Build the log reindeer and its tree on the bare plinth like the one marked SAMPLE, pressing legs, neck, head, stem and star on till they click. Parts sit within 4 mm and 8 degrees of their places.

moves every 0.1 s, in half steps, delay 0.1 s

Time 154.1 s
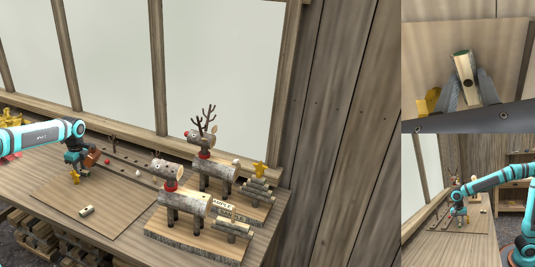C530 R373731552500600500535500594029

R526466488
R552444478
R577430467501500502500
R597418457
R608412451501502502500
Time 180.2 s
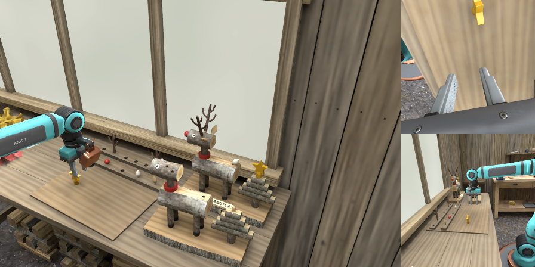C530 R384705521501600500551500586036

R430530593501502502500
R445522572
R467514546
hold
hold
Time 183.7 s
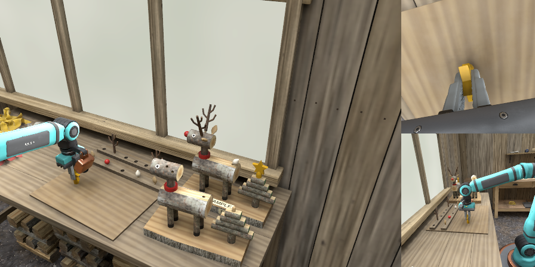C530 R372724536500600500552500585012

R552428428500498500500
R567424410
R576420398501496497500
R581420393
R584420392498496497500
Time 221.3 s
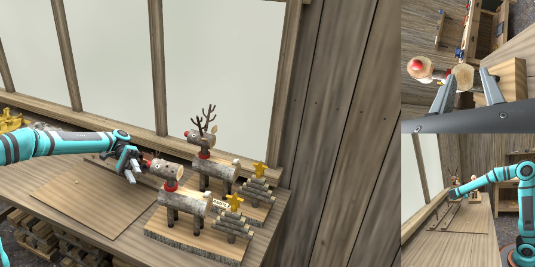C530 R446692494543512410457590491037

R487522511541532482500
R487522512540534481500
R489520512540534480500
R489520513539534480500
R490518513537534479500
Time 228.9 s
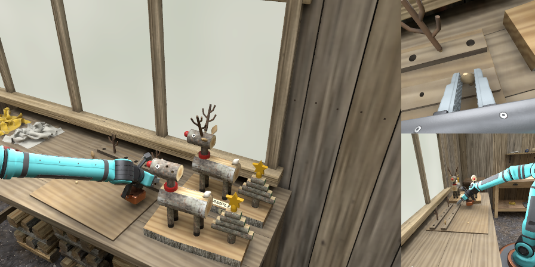C530 R457722532541564565584500446020

R511406514482498509500
R516388511473498513500
R521376499464498518500
R523370483458498519500
R524372466455498523500
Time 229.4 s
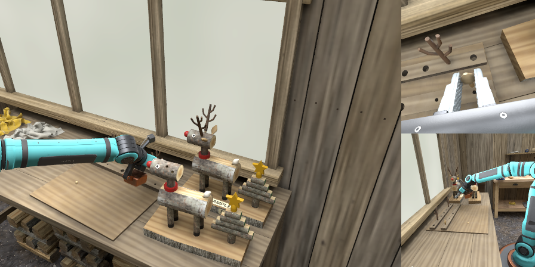C530 R460704534536574557585499447020

R525376454455498523500
R529382440455496523500
R532386429455494522500
R537392417456492524500
R541398407457492525500
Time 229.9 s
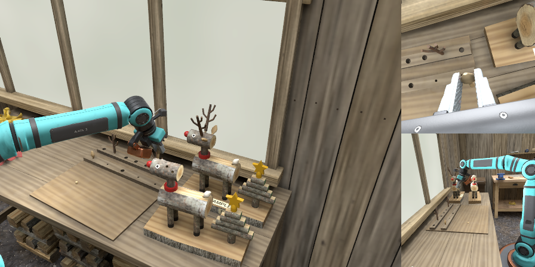C530 R466679524522593530587496450020

R548408397458490524500
R555416392461490524500
R564428386464488522500
R571440385468488521500
R575456389473490518500
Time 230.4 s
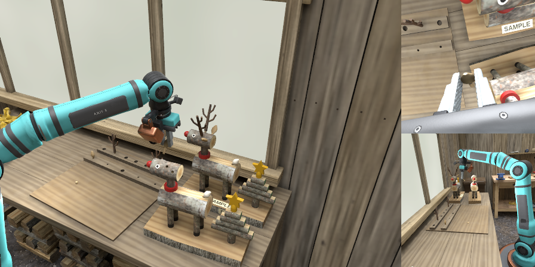C530 R476663505506600506590497457020

R572470400476490516500
R557486419483492512500
R541496440
R523500462495496504500
R509500481
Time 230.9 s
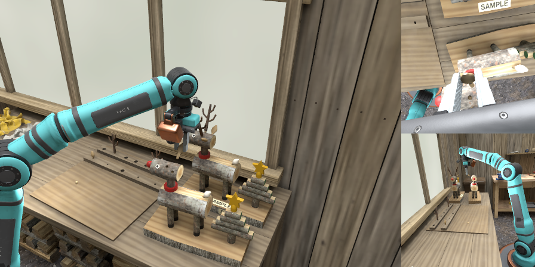C530 R488658489497600493592500461020

hold
hold
hold
hold
R497500497499502498500
R495502493498506496500
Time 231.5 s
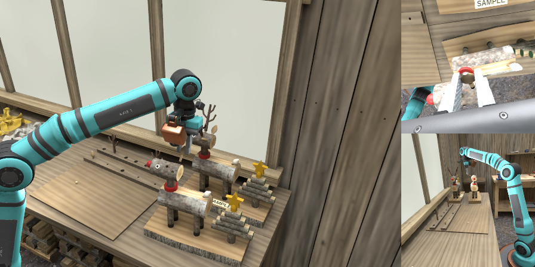C530 R489659487497600493592500462020

R494504490
R493504490500506496500
R493506490
R493506490
R492506488499502498500
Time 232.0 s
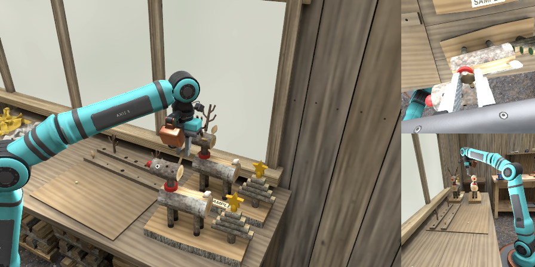C530 R489660485498600492591498459020

R492504488
R498498501500500500500
hold
R499492507
hold
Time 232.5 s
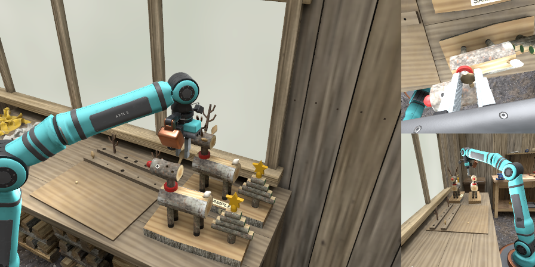C530 R488661485499600492591498459020

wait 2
R497498497
R496500495499502498500
R494502492
R492502488500502496500
R492504486
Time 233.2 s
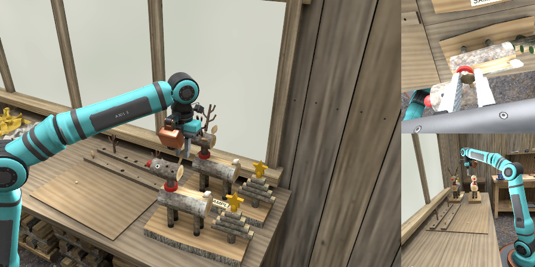C530 R488661484499600492591498458020

R491504486501502497500
R490506489501502497500
R494504492
hold
hold
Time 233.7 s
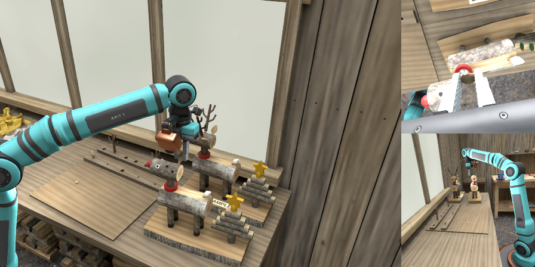C530 R487662482501600493590496457020

hold
R495498498500500500517
hold
hold
R497496499
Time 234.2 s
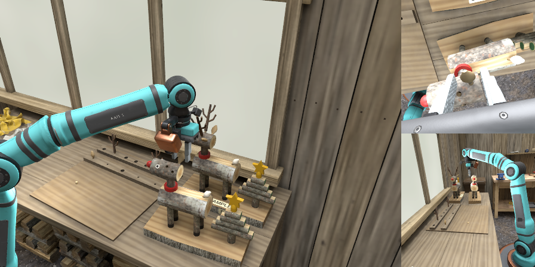C530 R487662482501600493590496457037

hold
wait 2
R496480502
R493462503
R484446512500492496500
R471440523499482494500
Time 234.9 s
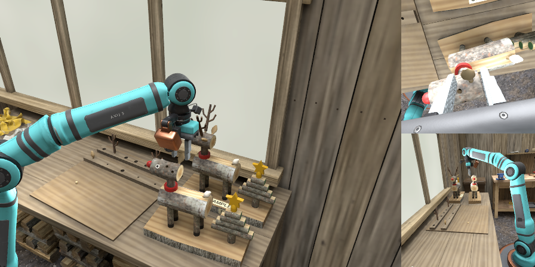C530 R487658482501600493590496458037

R453450535499468489500
R441464544499458487500
R432480546497452486500
R430490548498448486505
R429500547497448486500
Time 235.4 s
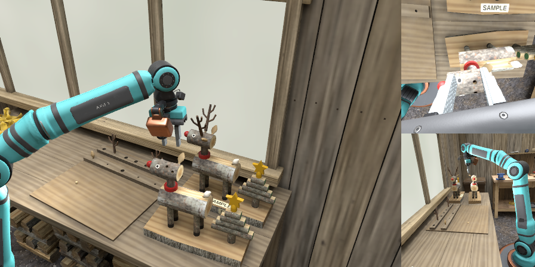C530 R478652489509599493597489479037

R429506548496446487500
R431510546494446487500
R432514547496446488500
R432518546494448488500
R433522545495448489500
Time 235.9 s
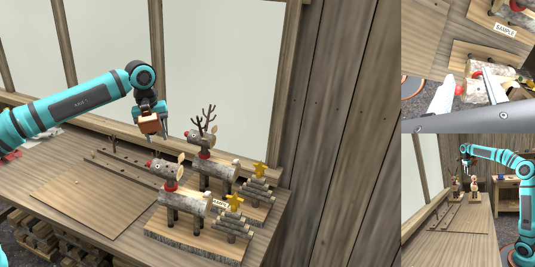C530 R466654498520598495597481514042

R433524545494446489500
R432528547494446490500
R432530547492446491500
R432534547492446492500
R433534547493446492500
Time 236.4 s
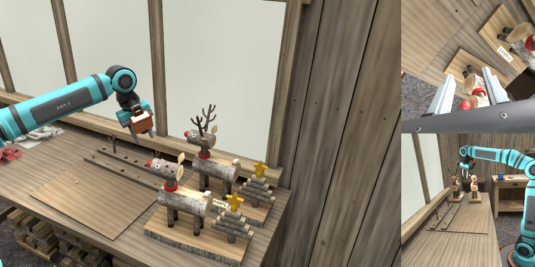C530 R453660507528596499585476548042

R434538546494446491500
R434538546491448491500
R433540548492448491500
R433542549491446492500
R433544548493446493500
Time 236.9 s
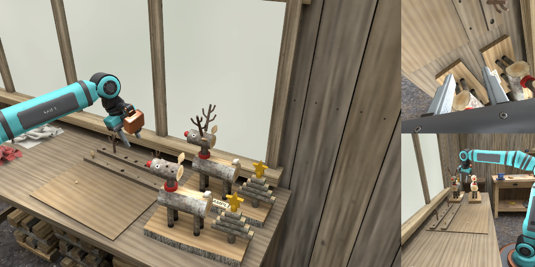C530 R441667517533594504561476575042

R433544548492446493500
R433546550493446493500
R433546552492446493500
R433548552492446493500
R432548552493446492500
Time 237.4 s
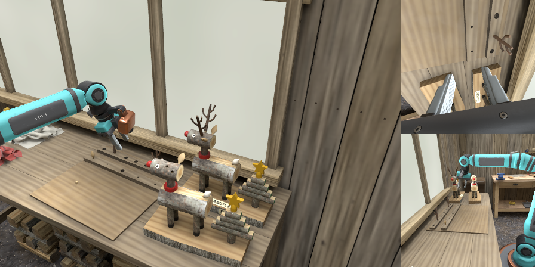C530 R429676526535593510530479593042

R432550554493446491500
R431550555494446491500
R430552555495446491500
R431552557494446490500
R429552558494446490500
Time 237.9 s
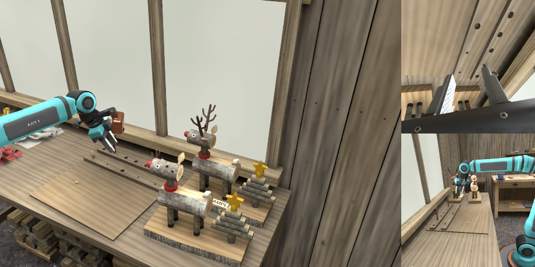C530 R416686537535592518494483598042

R430552561495448491500
R428552563495448491500
R429552563496446491500
R427554565497446489500
R425554567496446488500
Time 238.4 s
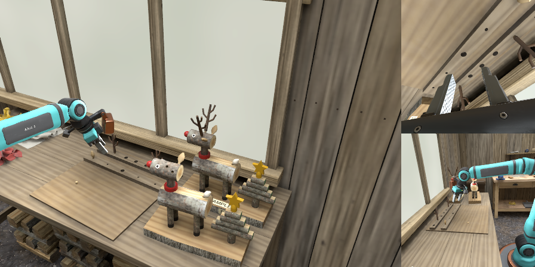C530 R401698550533590528456489589042

R423554569497446487500
R422554573498446487500
R422554575499448487500
R422552575500448487500
R425548572500452489500
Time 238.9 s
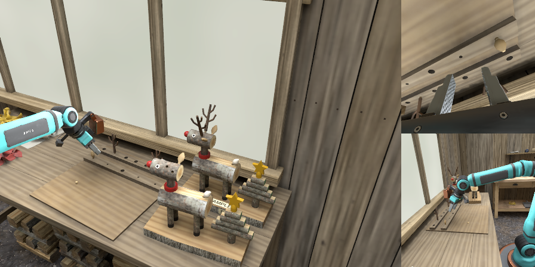C530 R388707563530588536430495571042

R436542563499460490500
R450532549499470493500
R467520532501480494500
R482508517
hold
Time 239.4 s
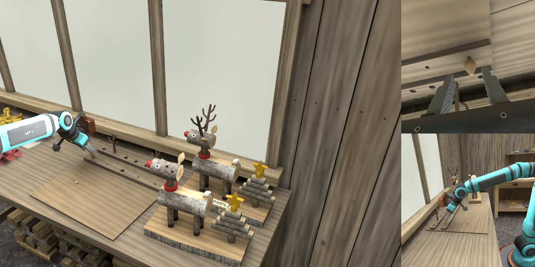C530 R378715573527587542415501553042

hold
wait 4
R501498497
R502498496
hold
hold
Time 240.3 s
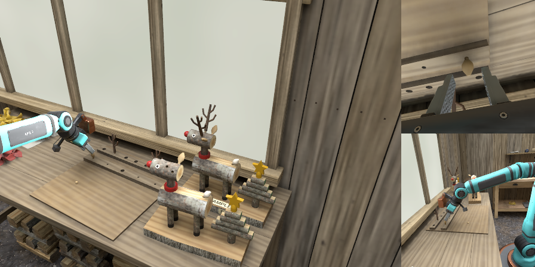C530 R378715574526587543415500552042

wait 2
R502508503
R506522510
R510536517
R512544520
R511542519
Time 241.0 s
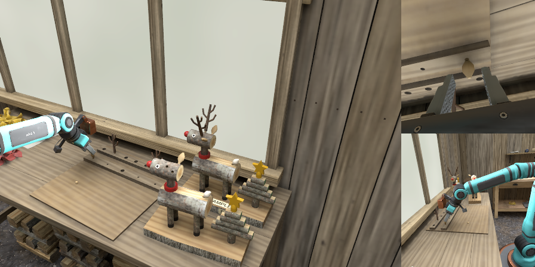C530 R379718575526587543415500552042

R509534515
hold
R503510505
hold
hold
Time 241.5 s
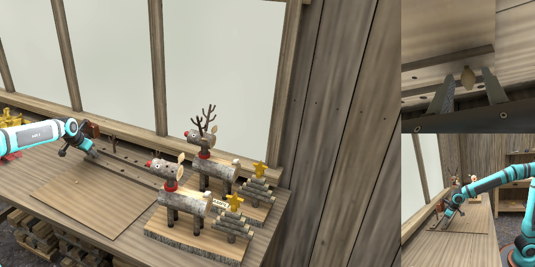C530 R380724578526587543415500552042

R499498498500500500460
R499498498500500500460
R499498498500500500461
hold
hold
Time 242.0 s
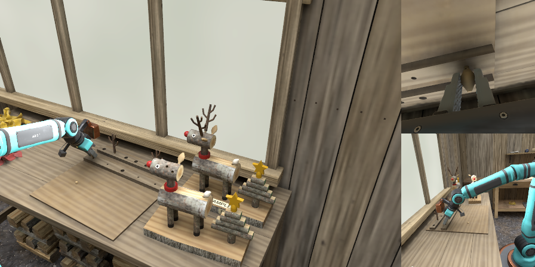C530 R380724578526587542415501552020

hold
R501480497
R501464495
R514450480
R528446462503498501500
R550448432
R568448407504498500500
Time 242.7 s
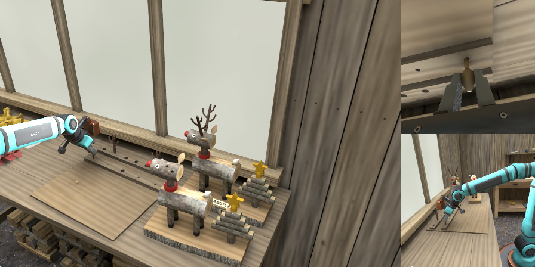C530 R382719577526587543414500552020

R577448391506498499500
R581450382505498497500
R581450378507498496500
R579450377507498496500
R578450376509496495500
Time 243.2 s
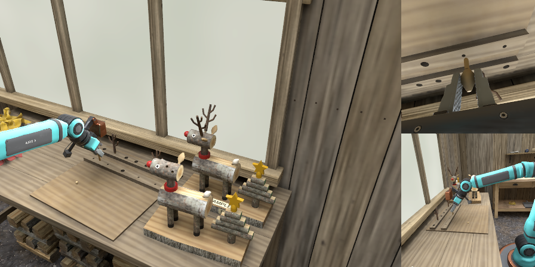C530 R396709557526585546414499550020

R576450375510496497500
R576450374510496497500
R574448374511498496500
R572448374512498493500
R571448375514498492500
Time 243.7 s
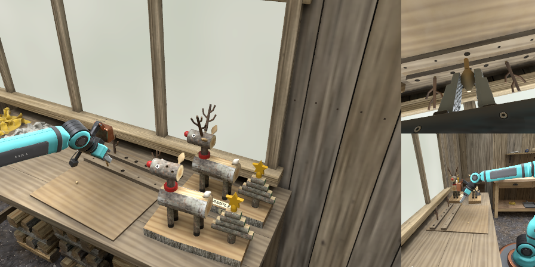C530 R410700534526581553412497548020

R570448373514496492500
R571446374516496492500
R572444374518496491500
R573444375520496490500
R571444375524496490500
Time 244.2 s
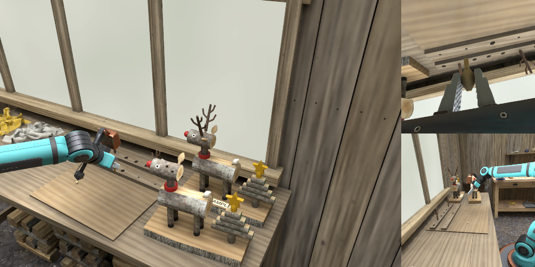C530 R425689508528573562411496545020

R572442375526496489500
R574442377529498486500
R578440379531498485500
R581438380534498484500
R584434382536496483500
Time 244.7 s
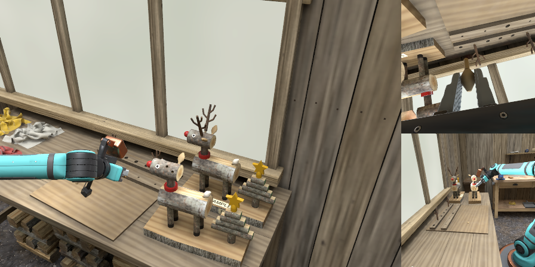C530 R438680487531560574409495542020

R589432387539496480500
R597430393540498478500
R606428404542498477500
R614430416544500475500
R619434439542500476500
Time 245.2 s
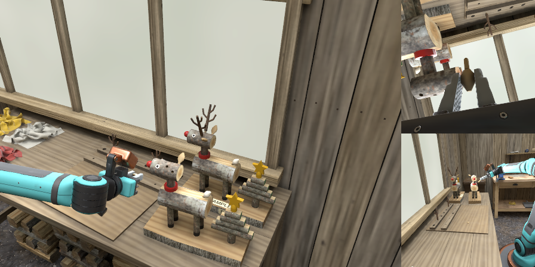C530 R455667467535536586408497539020

R618442461536500478500
R600458484528500484500
R574474500520500490500
R544486506
hold
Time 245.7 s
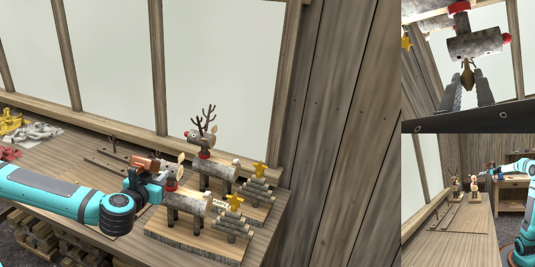C530 R476657459538511592408500538020

hold
R501498502502500499500
hold
hold
hold
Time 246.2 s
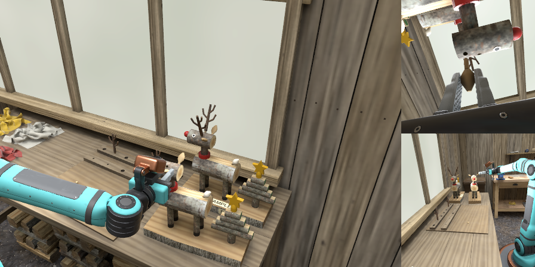C530 R478657460538509592408500538020

R497500503497502499500
R498502505496504500500
R499504509494504500500
R501506508
R502506510
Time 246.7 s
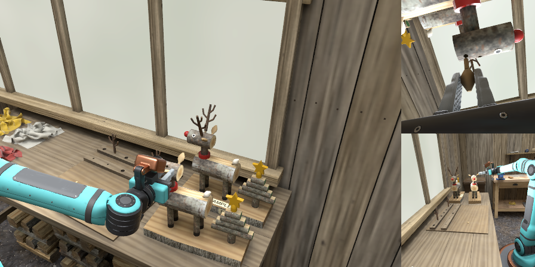C530 R479658461540511591408501540020

R502506510
R502504510
R502504510
R502506510499502498500
R502506510
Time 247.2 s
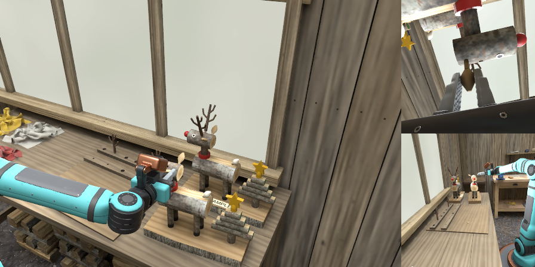C530 R480659463540511591408501540020

R502506510
R502504510
R501502506500500500500
R500500504
hold
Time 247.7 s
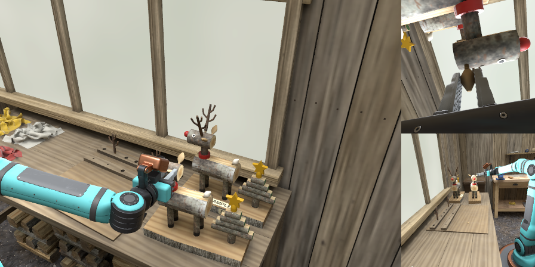C530 R480661465540511591409501540020

hold
hold
R497498499500500500517
hold
hold
hold
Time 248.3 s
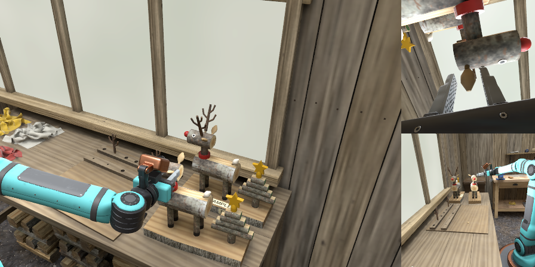C530 R480661465540512591408501540037

hold
hold
hold
hold
R494496501
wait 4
R489496485
R480494469
R459490452498500501500
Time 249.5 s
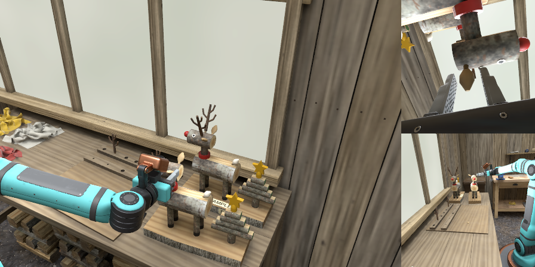C530 R480661465540512591408501540037

R435488448495500504500
R406498465489500509500
R383512493482502514500
R378528530475502518500
R383540561471504519500
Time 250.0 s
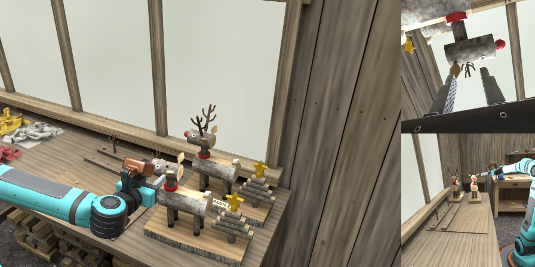C530 R468660457540517590409499540037

R400546589467504519500
R416548606466506518500
R434546619467506515500
R449542626469506515500
R462538632471506514500
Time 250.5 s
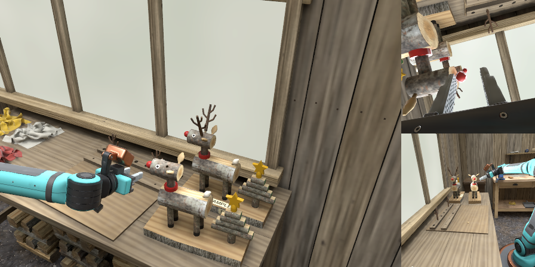C530 R449669473539539583410497544037

R472534637473506513500
R483532639474506511500
R493530641476506510500
R500528643478506510500
R506526645481504508500
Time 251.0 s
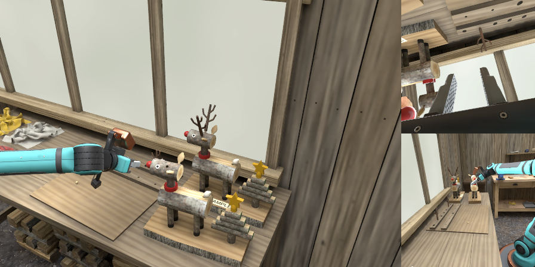C530 R444676499538557573412498548037

R511528643483504507500
R519532641485504506500
R524538638487504505500
R531542635489502504500
R533546618492502502500
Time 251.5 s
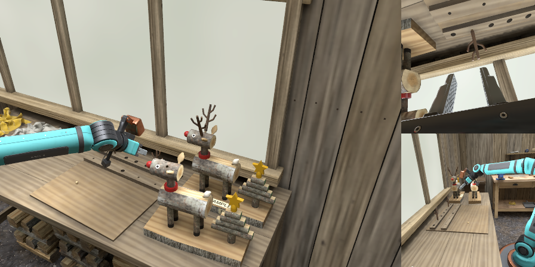C530 R447683526537567564414499551037

R531546598494500501500
R525540569
R518530545
R510516524
hold
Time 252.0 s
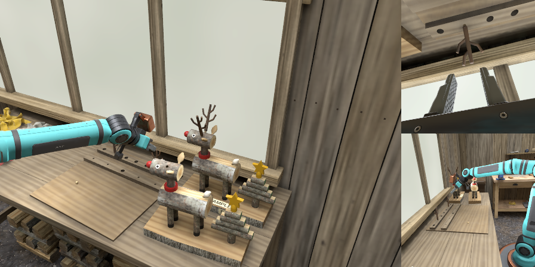C530 R453692545537571560414500552037

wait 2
R497498499
hold
R498500501
R504508507
R509518515500502500500
